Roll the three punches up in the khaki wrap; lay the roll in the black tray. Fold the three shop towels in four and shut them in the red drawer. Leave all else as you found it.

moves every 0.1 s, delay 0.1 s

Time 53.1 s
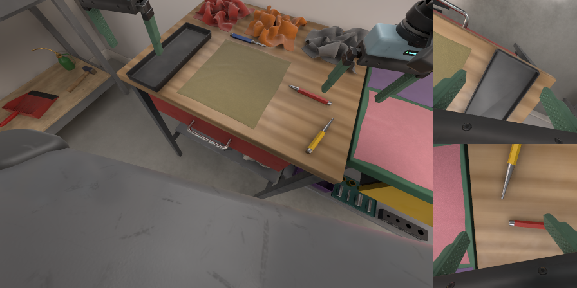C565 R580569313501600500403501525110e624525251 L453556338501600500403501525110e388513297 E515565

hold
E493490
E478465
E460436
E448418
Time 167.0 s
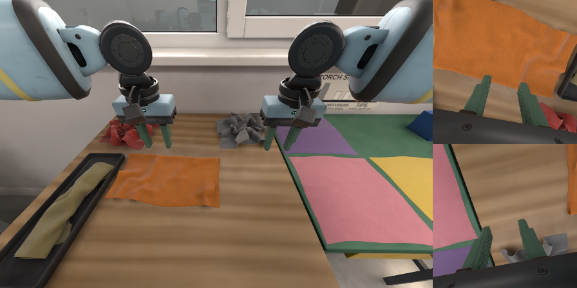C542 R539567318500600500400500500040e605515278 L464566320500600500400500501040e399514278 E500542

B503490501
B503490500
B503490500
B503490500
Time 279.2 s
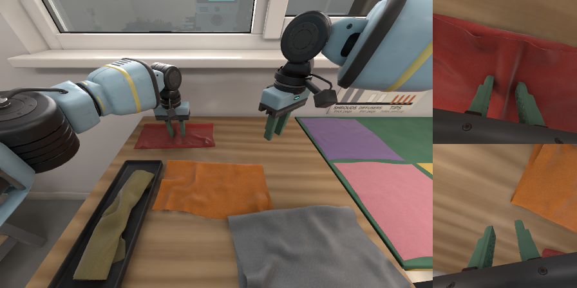C542 R539564327500600500418500443030e600515280 L464591362500600500400500497035e431534292 E500542

L499502499500500500500
hold
L499502500500500500494
hold
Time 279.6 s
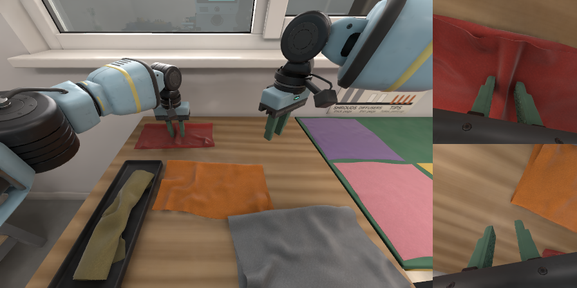C542 R539564327500600500418500443030e600515280 L464591362500600500400500497024e430534292 E500542

hold
hold
L500502500500500501495
hold
hold
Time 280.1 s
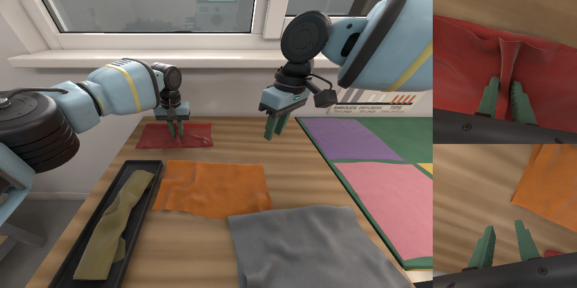C542 R539564327500600500418500443030e600515280 L464591362500600500400500497018e430534292 E500542

hold
L499502500499500500494
hold
hold
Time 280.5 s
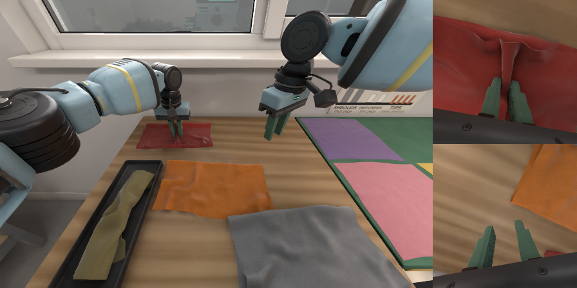C542 R539564327500600500418500443030e600515280 L464591362500600500400500496013e431534292 E500542

hold
L500502500500500500496
hold
hold
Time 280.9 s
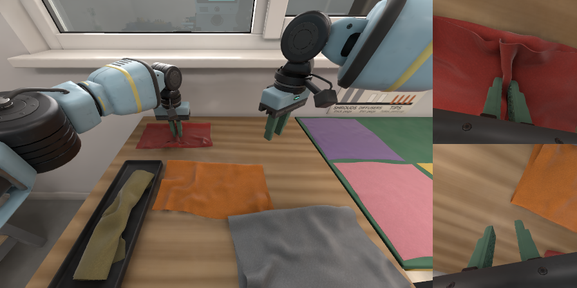C542 R539564327500600500418500443030e600515280 L464591362500600500400500496010e431534292 E500542

hold
L500502500500500500495
L500502500500500500495
hold
hold
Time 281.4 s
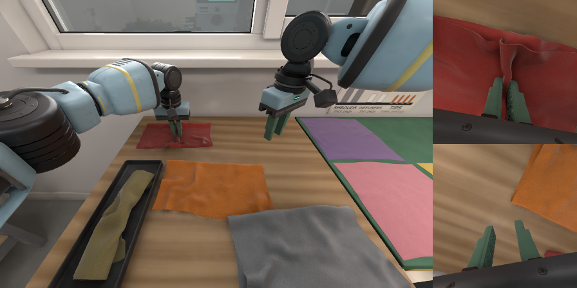C542 R539564327500600500418500443030e600515280 L464591362500600500400500496009e430534292 E500542

L499502500500500500495
hold
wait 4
L499499499
L500495499
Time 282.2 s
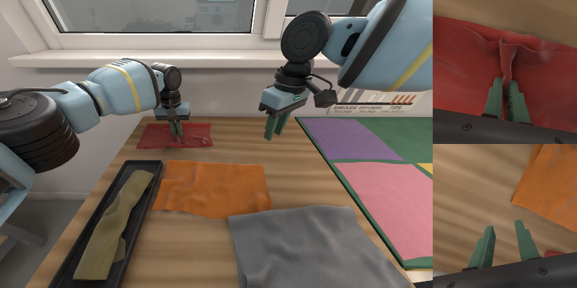C542 R539564327500600500418500443030e600515280 L464591362500600500400500496008e430534292 E500542

L500491499
L500488499
L500486499
L500486500e503489499
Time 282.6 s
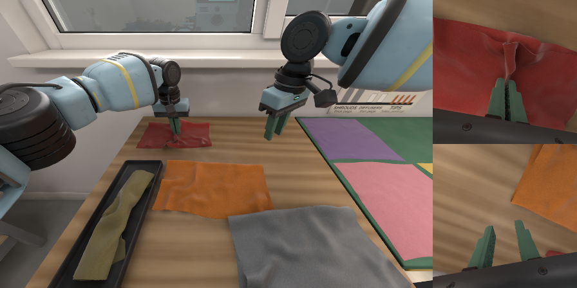C542 R539564327500600500418500443030e600515280 L464586361500600500400500496003e430531292 E500542

L500487500
L500488499500500500490
L500491499
L500493499
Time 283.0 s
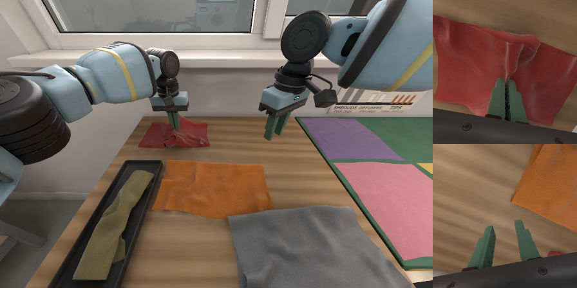C542 R539564327500600500418500443030e600515280 L464581361500600500400500496003e430528291 E500542

L501496500
hold
L500500500
hold
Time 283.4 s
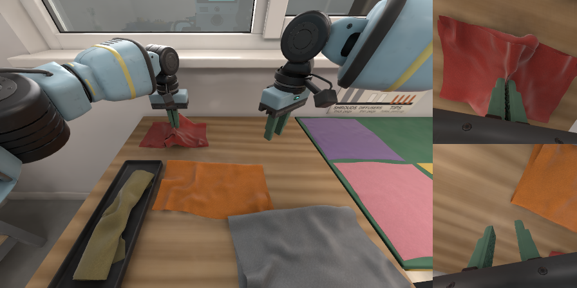C542 R539564327500600500418500443030e600515280 L464580361500600500400500496003e430528291 E500542

L500499500
L500496500
L500492499
L500489498
L500487498
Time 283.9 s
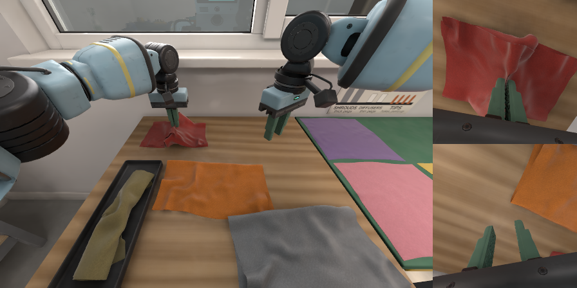C542 R539564327500600500418500443030e600515280 L464577361500600500400500496003e430526291 E500542

L500485498
L500485499
L500486499
L500487498
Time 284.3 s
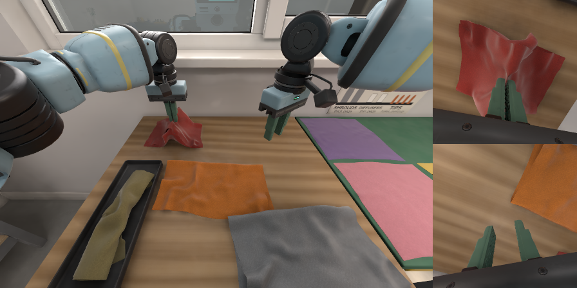C542 R539564327500600500418500443030e600515280 L464570360500600500400500496003e431523291 E500542

L500489498
L500492499
L500496500
hold
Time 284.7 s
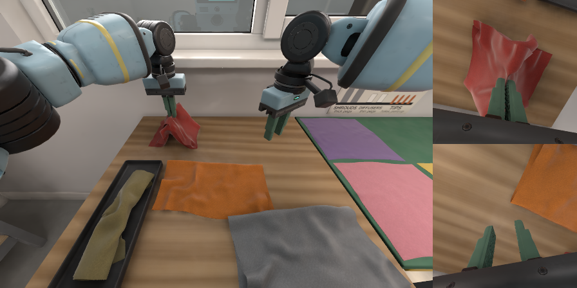C542 R539564327500600500418500443030e600515280 L464567359500600500400500496003e431522290 E500542

hold
hold
hold
L500494499
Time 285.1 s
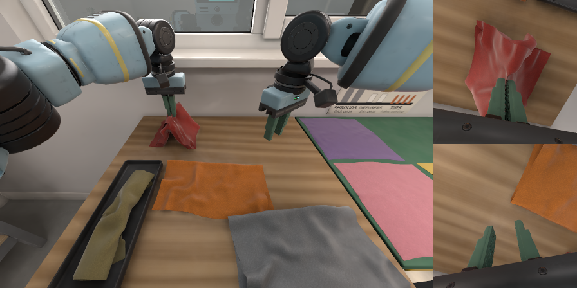C542 R539564327500600500418500443030e600515280 L464567359500600500400500496003e431522290 E500542

L500487498
L500482498
L501481498
L501479498
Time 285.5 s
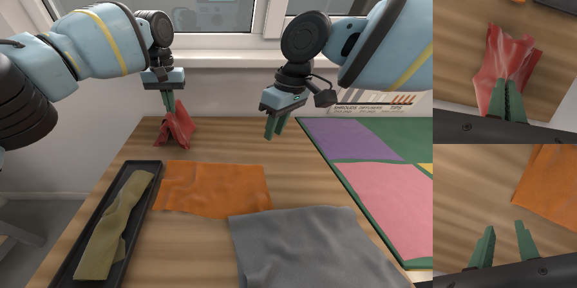C542 R539564327500600500418500443030e600515280 L464561359500600500400500496003e432519289 E500542

L500478497
L499480496
L500482495
L500484492e497488497
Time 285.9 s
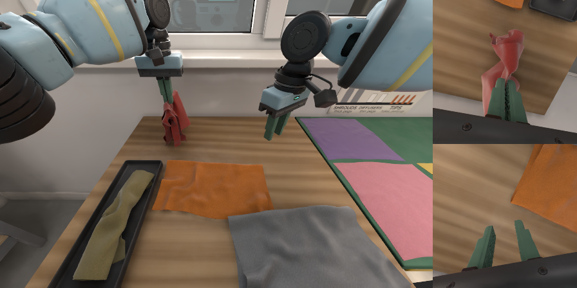C542 R539564327500600500418500443030e600515280 L464552357500600500400500496003e434515288 E500542

L500485489499501500500e492487494
L500485485
L500486482500501500500
L500488480500502500500
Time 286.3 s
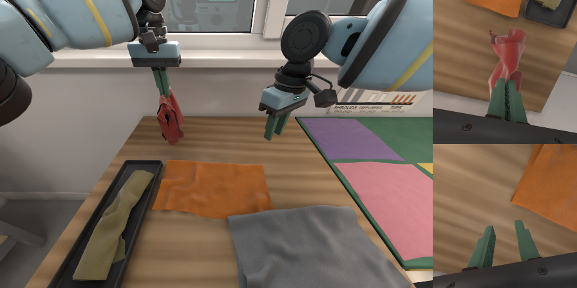C542 R539564327500600500418500443030e600515280 L465545352500600500400500497003e428509286 E500542

L499489480
L500491483499501500500
L500493488500501500500
L500497493500501500500
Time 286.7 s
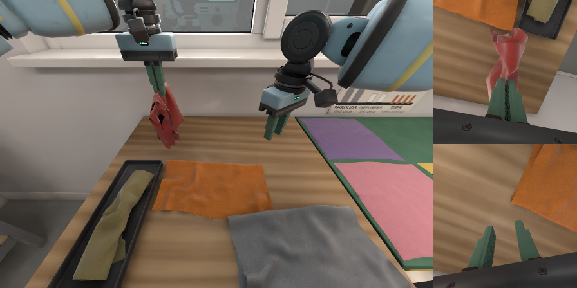C542 R539564327500600500418500443030e600515280 L464541344500600500400500500003e421506283 E500542

hold
hold
hold
hold
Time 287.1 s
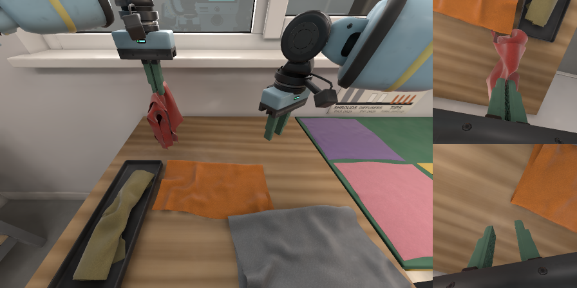C542 R539564327500600500418500443030e600515280 L464540343500600500400500500003e420506283 E500542

hold
hold
hold
hold
